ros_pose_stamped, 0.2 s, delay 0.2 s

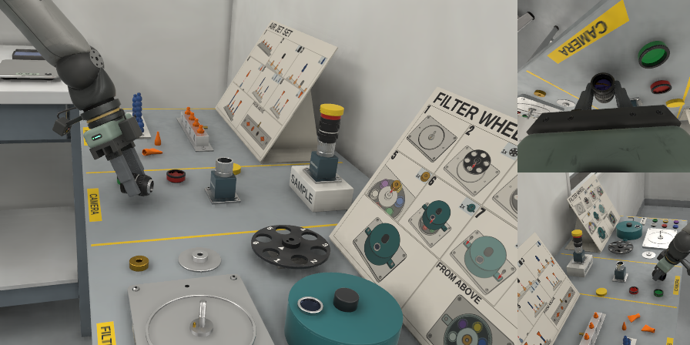R 532 161 896, 39 -29 -88, 46 89 -9, 37. Camera 431 -694 1292, 33 86 -39, 94 -32 9
pose: {position: {x: 0.5317, y: 0.1610, z: 0.8959}, orientation: {x: 0.217, y: 0.944, z: -0.100, w: 0.228}}
gripper: {position: 0.0369}

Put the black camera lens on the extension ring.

pose: {position: {x: 0.5695, y: 0.1619, z: 0.9373}, orientation: {x: -0.134, y: 0.942, z: -0.250, w: 0.181}}
gripper: {position: 0.0269}
